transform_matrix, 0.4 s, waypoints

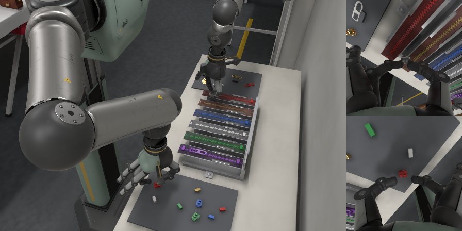R 298 -282 27, -2 -2 -100, -83 -55 3, 26, tips 0 -23 129, 23 102 129, 0 21 131, -23 102 129. L 368 116 79, -3 4 -100, 58 -81 -5, 6, tips 0 15 129, 23 -91 138, 0 -9 131, -23 -92 138. Base. Camera 511 -760 761, -23 70 -67, 95 31 0
right matrix: 0.554 -0.832 -0.023 0.298 -0.832 -0.554 -0.022 -0.282 0.006 0.032 -0.999 0.027; gripper: 0.026; thumb: 0.000 -0.023 0.129; index: 0.023 0.102 0.129; middle: 0.000 0.021 0.131; ring: -0.023 0.102 0.129
left matrix: 0.813 0.582 -0.029 0.368 0.582 -0.812 0.038 0.116 -0.002 -0.048 -0.999 0.079; gripper: 0.006; thumb: 0.000 0.015 0.129; index: 0.023 -0.091 0.138; middle: 0.000 -0.009 0.131; ring: -0.023 -0.092 0.138
base: 0.000 0.000 0.000

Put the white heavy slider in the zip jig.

right matrix: 0.554 -0.832 -0.023 0.299 -0.832 -0.554 -0.022 -0.283 0.006 0.031 -1.000 0.027; index: 0.023 0.102 0.130; middle: 0.000 0.020 0.131
left matrix: 0.322 0.946 -0.030 0.333 0.947 -0.321 0.020 0.019 0.009 -0.035 -0.999 0.077; gripper: 0.000; thumb: 0.000 0.012 0.128; index: 0.023 -0.092 0.138; middle: 0.000 -0.005 0.129; ring: -0.023 -0.091 0.139
